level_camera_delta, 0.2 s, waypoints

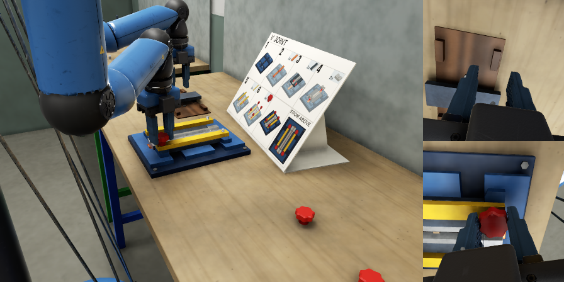R -123 379 768, 0 100 0, -77 0 -63, 34. L -103 342 1074, 0 100 0, -90 0 -44, 37. Base. Camera 1303, 0 45 89, 100 -1 0

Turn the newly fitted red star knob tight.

R500500500500556500466 L500500500 B500500500
